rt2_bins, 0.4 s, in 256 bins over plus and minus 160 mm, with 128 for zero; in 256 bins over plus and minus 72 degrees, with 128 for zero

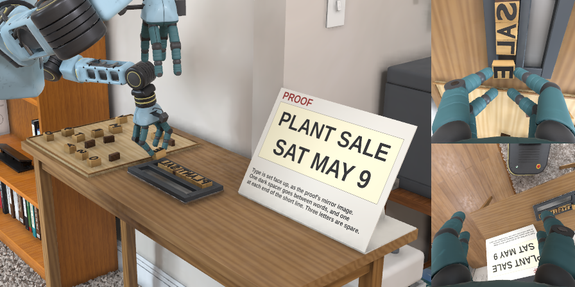R 343 -279 425, 0 0 -100, 0 100 0, 112, tips 19 -66 131, 19 66 131, -19 66 131, -19 -66 131. L 427 206 64, 15 6 -99, -92 -37 -16, 29, tips 19 23 131, 19 -22 131, -19 -16 129, -19 15 129. Base. Camera 47 -1586 736, 28 90 -34, 95 -30 0

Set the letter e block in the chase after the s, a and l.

0 128 128 128 128 128 128 0 128 128 128 128 128 128 128 128 128 128 128 128 129 127 124 127 128 127 220 128 131 128 128 124 129 128 124 129 128 132 129 128 128 128
